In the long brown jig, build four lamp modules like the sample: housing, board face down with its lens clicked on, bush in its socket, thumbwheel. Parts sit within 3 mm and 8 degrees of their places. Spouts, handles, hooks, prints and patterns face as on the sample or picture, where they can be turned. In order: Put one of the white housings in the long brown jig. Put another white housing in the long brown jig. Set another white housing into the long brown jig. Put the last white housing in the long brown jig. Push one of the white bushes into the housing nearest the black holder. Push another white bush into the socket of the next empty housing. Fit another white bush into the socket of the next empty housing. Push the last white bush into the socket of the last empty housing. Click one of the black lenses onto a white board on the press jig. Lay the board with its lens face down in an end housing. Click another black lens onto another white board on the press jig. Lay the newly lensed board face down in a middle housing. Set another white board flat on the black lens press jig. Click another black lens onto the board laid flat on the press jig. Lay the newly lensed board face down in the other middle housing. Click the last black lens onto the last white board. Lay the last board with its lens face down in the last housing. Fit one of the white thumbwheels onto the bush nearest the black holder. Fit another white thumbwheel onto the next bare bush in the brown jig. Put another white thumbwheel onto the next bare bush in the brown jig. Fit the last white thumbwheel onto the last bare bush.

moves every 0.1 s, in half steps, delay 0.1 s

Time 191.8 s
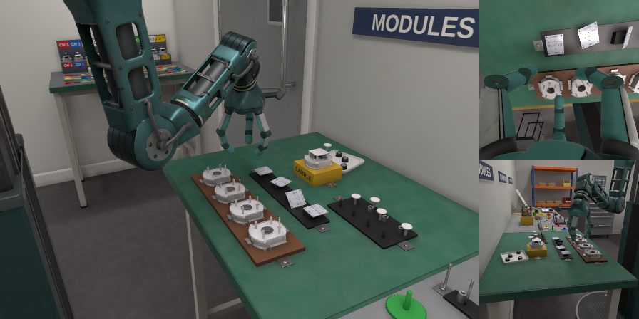C525 R504582447500600500479500402062t500453653i531518653m470517653e460552385

Rt500513500i489493500m511494500 B534498426
Rt500514499i495497499m505497499 B534498424
R501500498t500514499i495497499m504498499 B534497423
Rt500505499m503499499 B533498426
Rt500506497i488493495m512493495 B531498434
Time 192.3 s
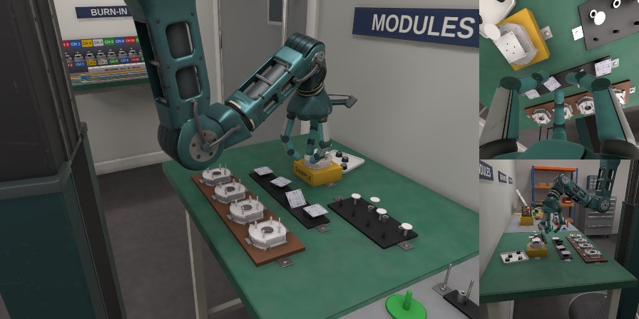C525 R535582434500600500456500410031t500472653i519511653m482511652e480552385

Rt500503500i499499500m501499500 B527498442
B522499451
R497498501t500501502 B516499465
Rt500502499i497498499m503498499 B510499477
Rt500510495i486492493m514492493
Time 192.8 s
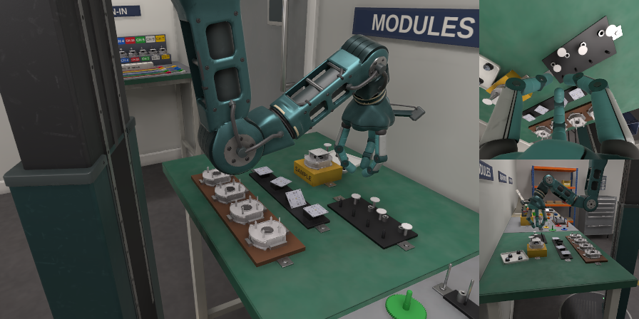C525 R562582415500600500436500423021t500479652i515509652m485509652e494552381

R497500503t500501500i501501501m498501501
hold
Rt500496503
hold
R501500498
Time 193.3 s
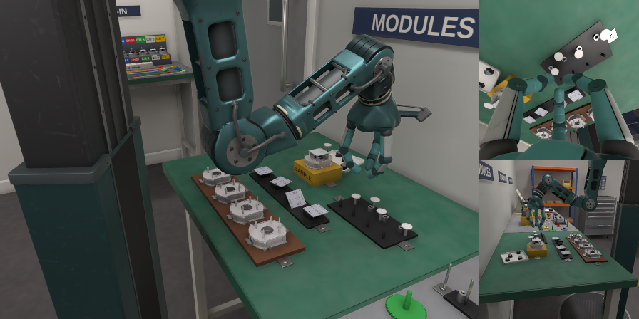C525 R563582415500600500435500424019t500481652i515509652m485509652e495552381

hold
hold
hold
R502500515500486500500 B500500500
R504500530500470500500
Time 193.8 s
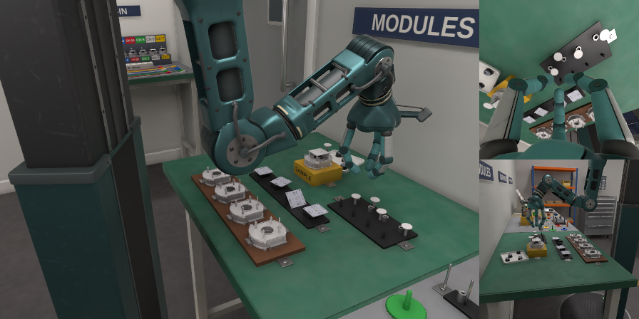C525 R563582414500600500435500424021t500481653i516509653m484509652e495552381

R507502556500448500500
R509506577500428500500
R513508593500414500500
R514510599502410501500
R515514604502410501500
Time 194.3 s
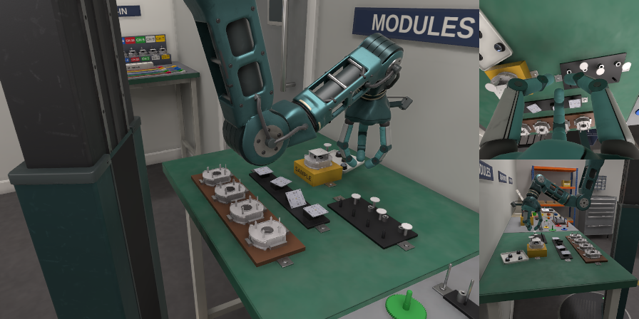C525 R565583430500600499482499402021t500481652i516509653m484509652e506550387

R513518608502412501500
R514524614502422501500
R515530616502438501500
R513534610500458500500
R513534595500474500500
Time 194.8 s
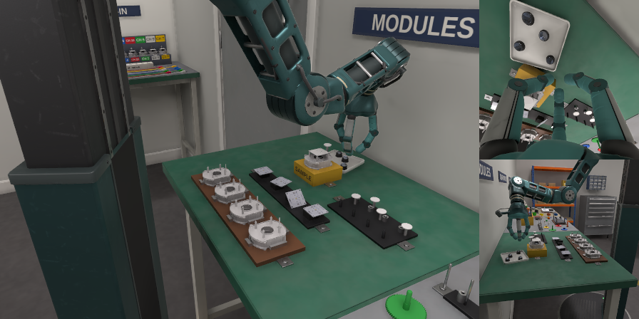C525 R568588456500600500548500412021t500481653i516509653m484509652e525538406

R509528565502486499500
R504520537502494499500
R503512513
hold
hold
